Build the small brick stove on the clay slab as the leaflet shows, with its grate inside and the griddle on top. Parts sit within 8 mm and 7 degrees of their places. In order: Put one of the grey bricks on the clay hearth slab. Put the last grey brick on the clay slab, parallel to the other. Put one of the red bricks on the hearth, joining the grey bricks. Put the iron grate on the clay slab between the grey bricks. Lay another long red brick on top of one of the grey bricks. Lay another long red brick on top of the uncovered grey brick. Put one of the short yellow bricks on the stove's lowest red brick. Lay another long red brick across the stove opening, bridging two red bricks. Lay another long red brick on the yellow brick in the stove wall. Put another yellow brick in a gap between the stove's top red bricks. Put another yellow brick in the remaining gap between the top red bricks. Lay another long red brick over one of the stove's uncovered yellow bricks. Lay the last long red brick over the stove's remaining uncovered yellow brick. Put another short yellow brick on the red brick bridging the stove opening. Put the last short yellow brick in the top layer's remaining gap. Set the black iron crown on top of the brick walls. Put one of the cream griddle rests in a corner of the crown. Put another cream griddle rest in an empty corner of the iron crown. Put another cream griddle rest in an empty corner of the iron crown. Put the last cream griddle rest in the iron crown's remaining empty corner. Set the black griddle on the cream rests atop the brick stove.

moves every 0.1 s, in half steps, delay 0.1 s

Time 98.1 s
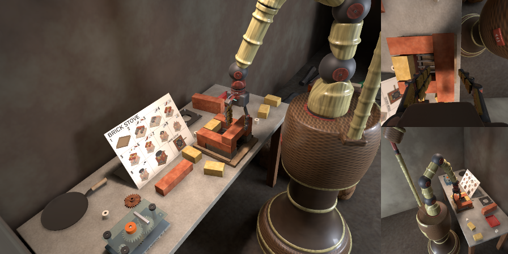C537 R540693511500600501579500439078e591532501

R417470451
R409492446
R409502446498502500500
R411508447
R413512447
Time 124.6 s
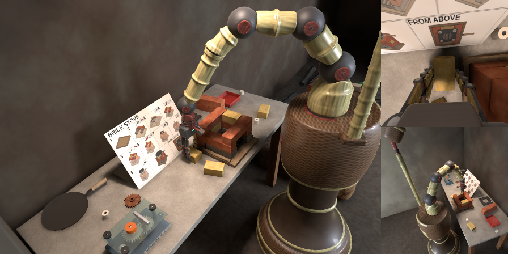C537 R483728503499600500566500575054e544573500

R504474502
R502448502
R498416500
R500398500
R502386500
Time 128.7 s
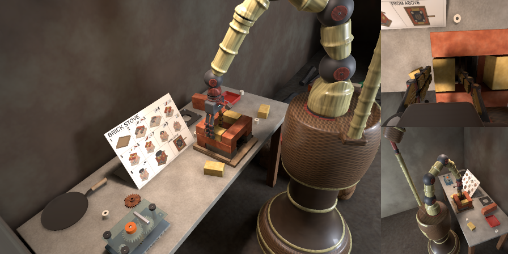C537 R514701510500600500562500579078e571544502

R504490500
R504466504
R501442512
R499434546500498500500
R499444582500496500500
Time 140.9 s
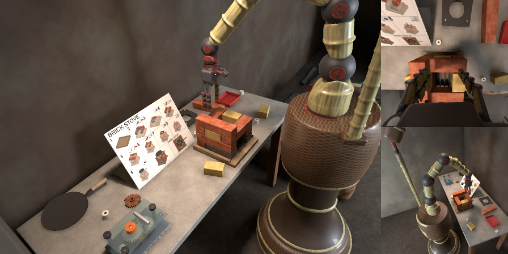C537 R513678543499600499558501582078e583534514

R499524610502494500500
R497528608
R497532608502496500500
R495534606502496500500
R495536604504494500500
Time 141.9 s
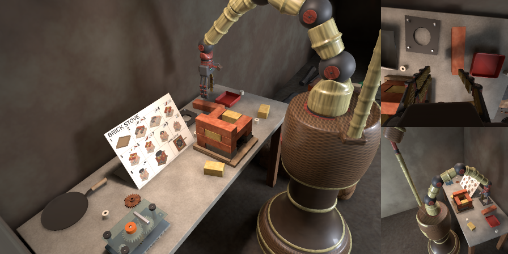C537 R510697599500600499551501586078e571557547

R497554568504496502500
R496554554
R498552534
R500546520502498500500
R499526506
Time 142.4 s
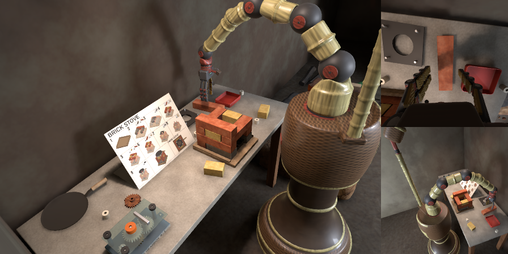C537 R509712614500600499549501587078e568573559

hold
R500496496
hold
hold
hold
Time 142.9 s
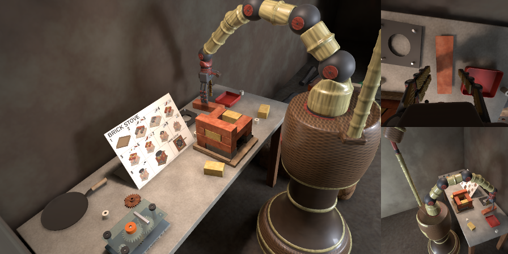C537 R509715614500600500549500587078e567575560

hold
R500494496
hold
hold
hold
R502512498500504500500
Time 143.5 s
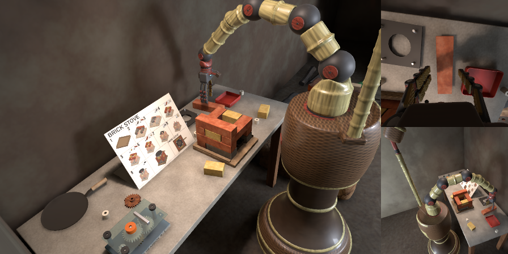C537 R509715614500600500549500587078e567575560

R504528500500508500500
R504544500
R500548500
R502546496
R502534496
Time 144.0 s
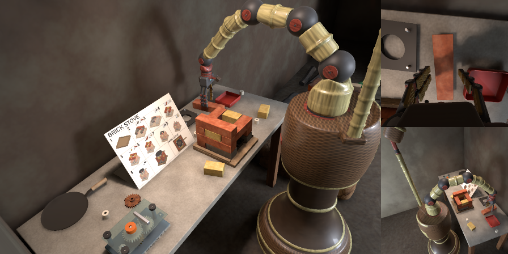C537 R509723615500600499552500586078e565582562

R502516498
hold
hold
hold
hold
hold
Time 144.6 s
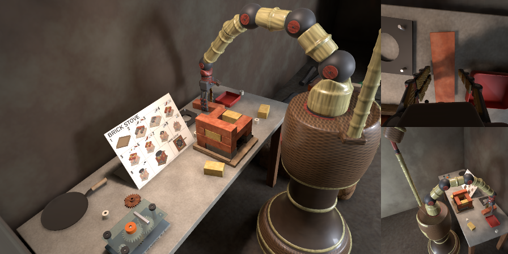C537 R509728615500600500552500586078e564585563

R500496498500500500462
hold
hold
hold
hold
hold
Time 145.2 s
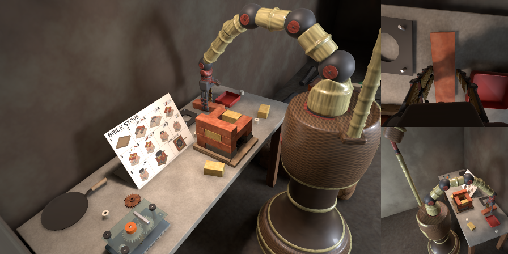C537 R509728615500600500552500586061e564585563

hold
R502496498
hold
hold
R502484498
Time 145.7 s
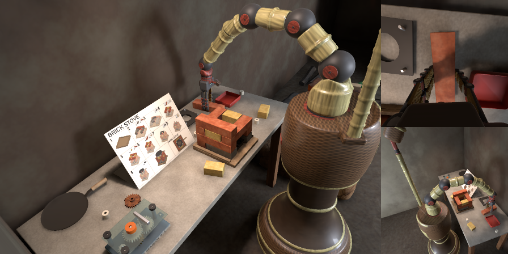C537 R509728615500600500552500586054e564585563

R502464498
R503434494
R505406486
R511392469502502500500
R519396452
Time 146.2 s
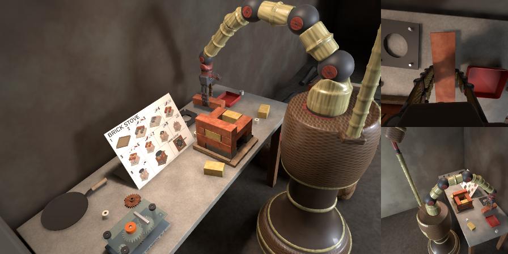C537 R510716613500600500552500586054e566577560

R525406436500502500500
R528418426498504500500
R530426421498504500500
R531432415
R533438411500504500500
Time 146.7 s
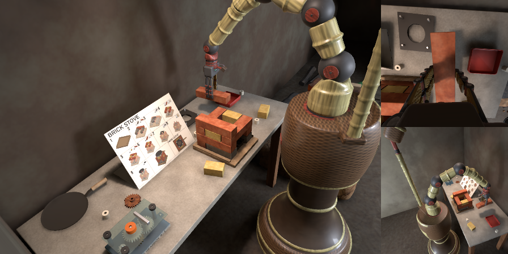C537 R517696595499600500554500584054e575555547

R536442407
R536448407498504498500
R536452405498504498500
R536458405498504500500
R538462403498504500500
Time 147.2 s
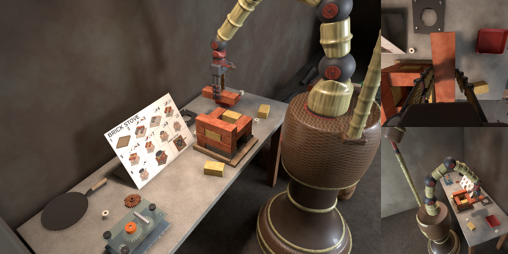C537 R527684569499600501558500582054e587537528

R538468403498504498500
R536474407498504498500
R531482415498504500500
R530492425
R525506438500502500500
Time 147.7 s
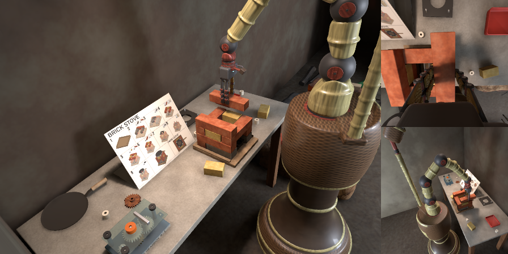C537 R536680546500600500560500580054e596530515

R516518457500502500500
R511518475
R505506490
hold
hold
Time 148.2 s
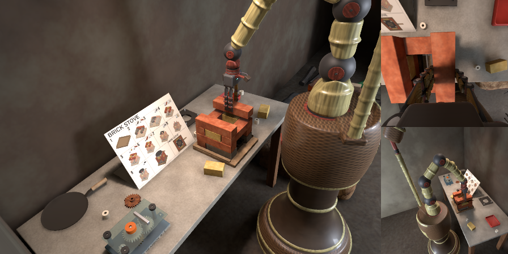C537 R538685540500600500561500579054e595531513

hold
hold
R502506500
R500520500500502500500
R502524500
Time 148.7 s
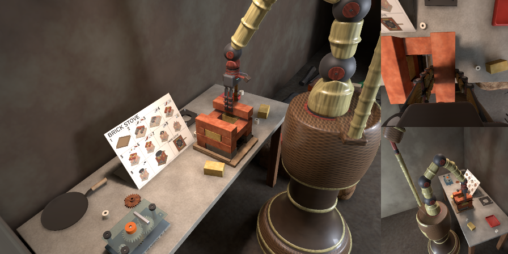C537 R538687540500600500562500579054e593532514

R500514500
R502504500
hold
hold
R504502498500500500524
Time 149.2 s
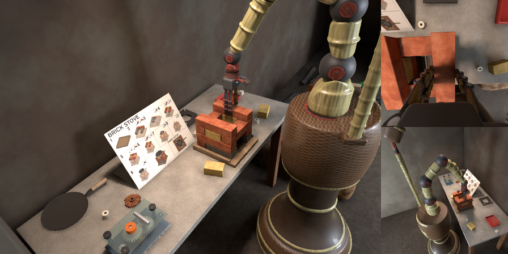C537 R538690540500600500562500578054e591533515

hold
hold
hold
hold
hold
hold
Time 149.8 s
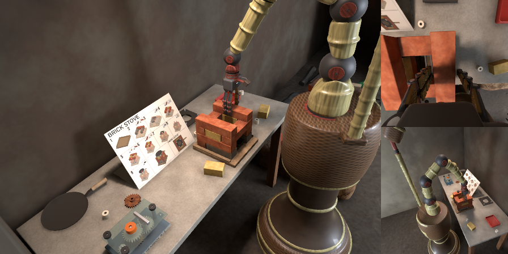C537 R538690540500600500562500579076e591534515

hold
R502482500
R504452502500502500500
R515430514500510500500
R535422530500522500500
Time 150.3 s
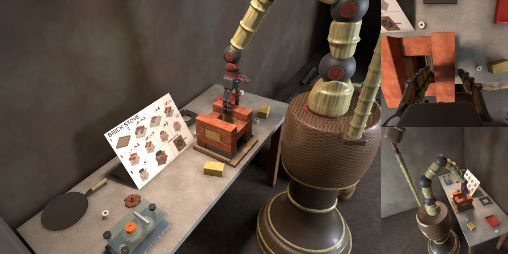C537 R538684540500600500563500578078e597530513

R550440541500530500500
R555466550500536500500
R559496554500540498500
R558512556500542498500
R561522555500540498500
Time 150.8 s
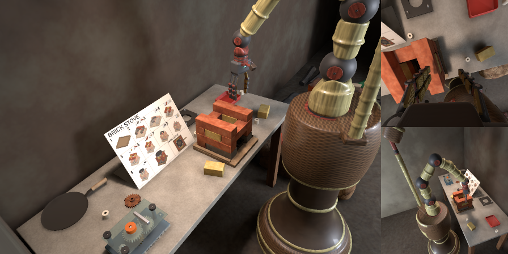C537 R551675552499600500583501555078e607526515

R561528553500540498500
R561534553502540498500
R561538555502540498500
R561542555502540498500
R561548555502542500500
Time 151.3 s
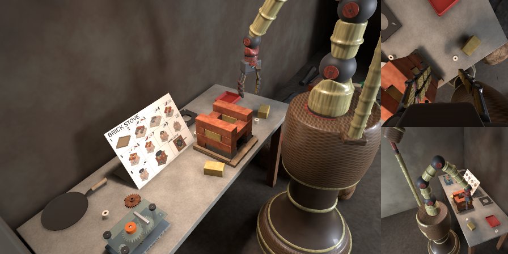C537 R565683565500600499597501526078e608528522

R559552552502542500500
R561554551502540498500
R559558552502540498500
R559562550502540498500
R555564548502538498500
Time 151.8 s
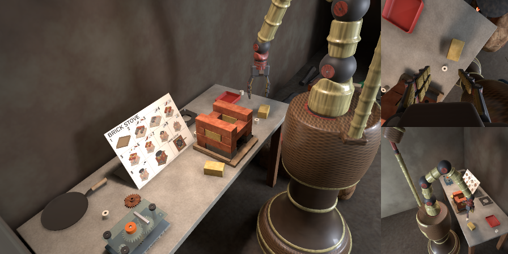C537 R580697580499600499599501489078e608536537

R550560543502532500500
R541556532502526500500
R530550523502520498500
R517538512502512498500
R508518503
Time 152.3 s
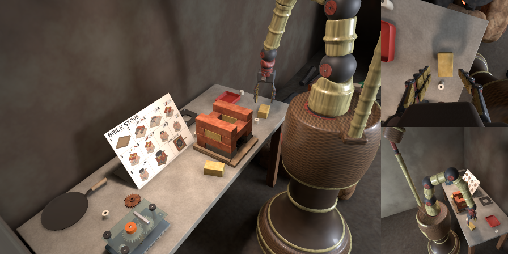C537 R592713591500600499592500461078e609549554

hold
hold
hold
R500512498
R500528496500498500500
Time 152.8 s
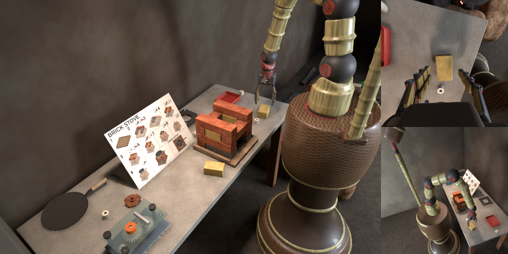C537 R592715591500600500592500460078e609549554

R503544494
R502550498
R502546496
R500534498
R500516498
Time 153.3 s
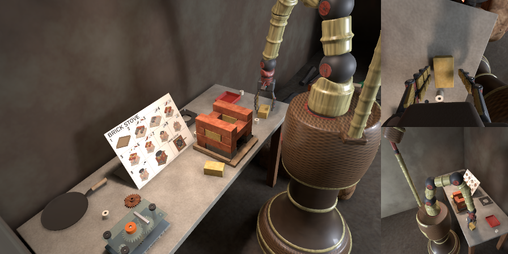C537 R592727591500600500592500461078e606559561

hold
hold
hold
R502498498500500500462
hold
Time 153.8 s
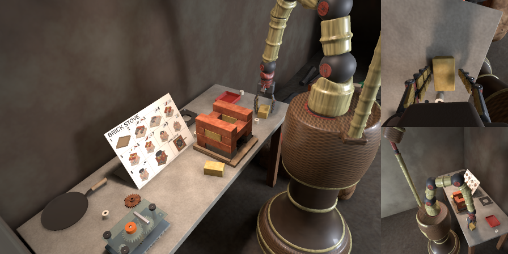C537 R592729590500600500592500461078e606560562

hold
hold
hold
hold
hold
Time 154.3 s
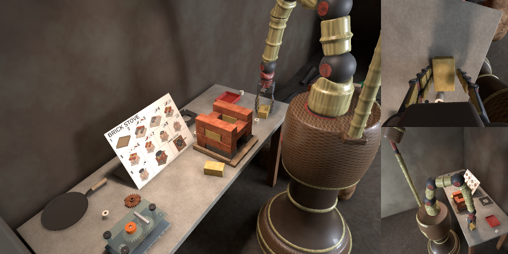C537 R593729591500600500592500461059e606560562

hold
hold
hold
hold
hold
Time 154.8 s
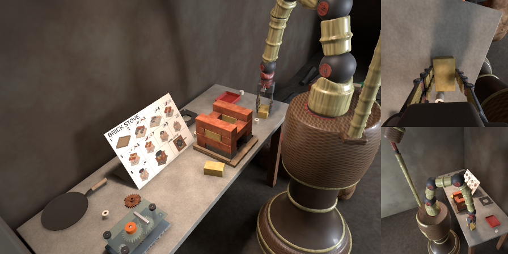C537 R592729591500600500592500461054e606560562

R500494498
R500474498
R500446498
R499416494
R493396485500502500500
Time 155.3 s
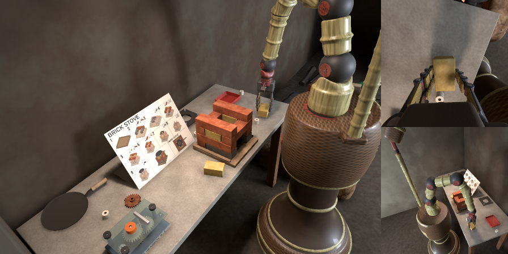C537 R592724590500600500592500461054e607556559

R485386474
R478388463500504500500
R469398453500504500500
R462406442498506500500
R455414431498506500500
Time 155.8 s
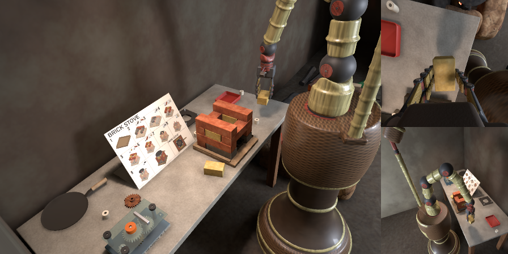C537 R588698583500600501591500459054e611536539

R452422425498508502500
R448432418498508502500
R444440416498508502500
R443446412500508500500
R441452407498508500500
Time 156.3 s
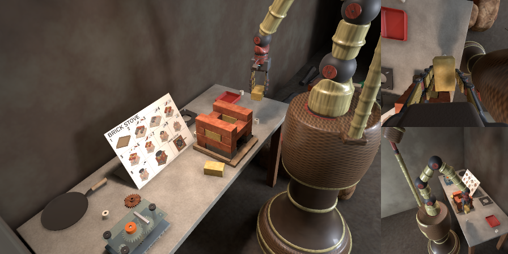C537 R573678561500600501588500452054e615524514

R439460405498508502500
R439466405498510502500
R439472405498510502500
R437480405498510502500
R439488407498510502500
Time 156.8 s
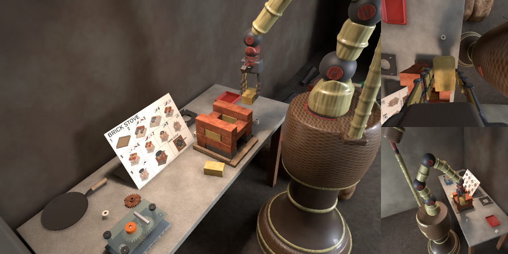C537 R557670537501600501584500445054e616521503

R441494411498508502500
R448504420498508502500
R455512433496506502500
R469524451496504502500
R479530470498504502500
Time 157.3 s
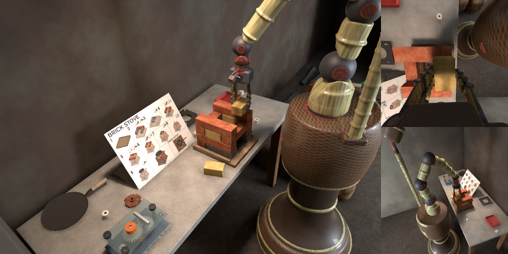C537 R545672517501600501580500440054e610522500

R491520485
hold
R502494500
hold
hold
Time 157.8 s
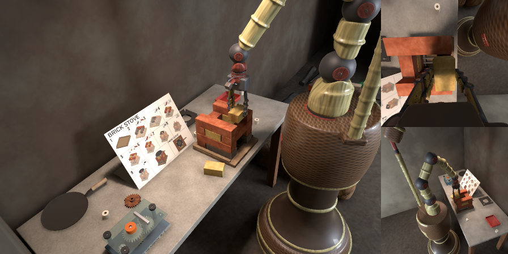C537 R542676513500600500579500439054e605524500

hold
R502494504
R502494504
hold
R502496502
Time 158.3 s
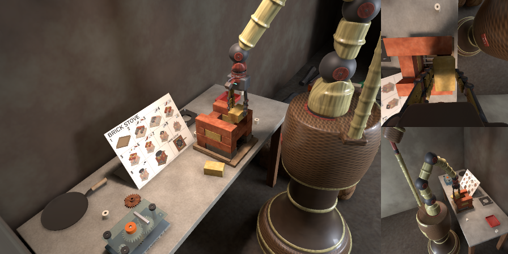C537 R542676513500600500579500439054e605524500

hold
hold
R502500500498500504500
R502508500495500506500
R504524500
R504538500
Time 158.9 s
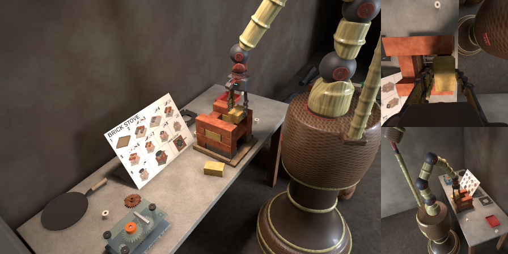C537 R542678513498600499579500439054e604525501

R502544500
R500538500
R504526500
R506516501
R504504502
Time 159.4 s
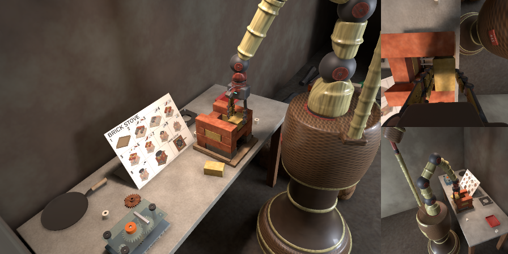C537 R542689513498600498579500439054e595530503

hold
R502498502
hold
R502500502500500502524
hold
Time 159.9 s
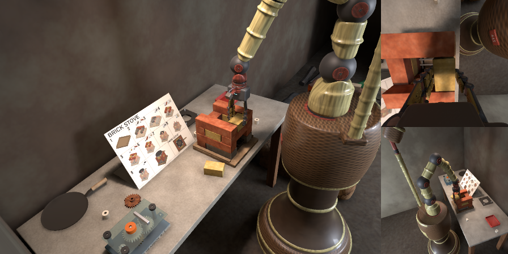C537 R542690513499600498579500438054e595530503

hold
hold
hold
hold
hold
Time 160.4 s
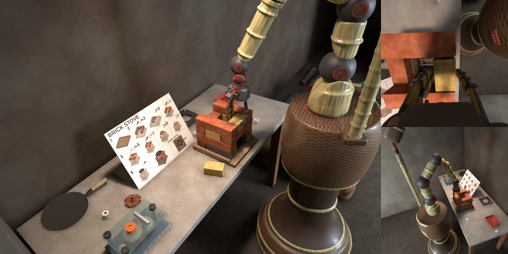C537 R541690513498600498579501438068e595531503

hold
R502494500
R500468498500496500500
R497440494500490500500
R489422487500478500500
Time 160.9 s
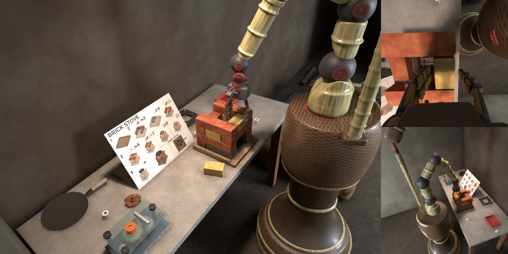C537 R541684512498600498581501441078e599528502

R484422478500466498500
R478432476500460498500
R477444473500460498500
R477454473500460500500
R478458476498460500500
